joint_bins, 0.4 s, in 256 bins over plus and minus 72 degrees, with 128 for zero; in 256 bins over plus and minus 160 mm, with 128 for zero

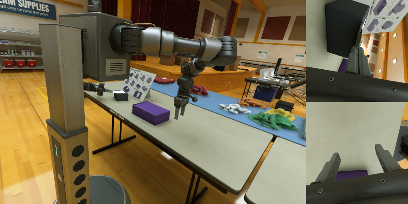R joints 93 53 -122 121 -63 -13 60, 398 -356 935, 0 0 -100, -100 -7 0, 72. L joints 22 64 -89 81 48 26 -21, 465 407 881, 79 -60 -16, 15 -7 99, 0. Torso joints 847. Base. Camera -419 -755 1319, 75 57 -33, 63 -77 11

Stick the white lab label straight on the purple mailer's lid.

127 114 130 123 127 127 104 74 130 132 128 134 126 126 127 0 128 128 128 128
